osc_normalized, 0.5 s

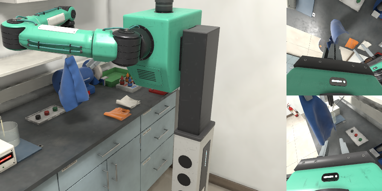R 534 -64 329, 32 77 -55, 92 -39 0, 36. L 534 80 415, 0 0 -100, 22 -98 0, 2. Base. Camera -547 1127 832, 48 -78 -39, -85 -53 1

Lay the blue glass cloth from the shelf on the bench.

[-0.009, 0.077, 0.046, -0.016, 0.003, -0.093, 0.35, -0.035, -0.010, 0.001, -0.004, 0.001, 0.492, 1.00, 0.000, 0.000, 0.000]
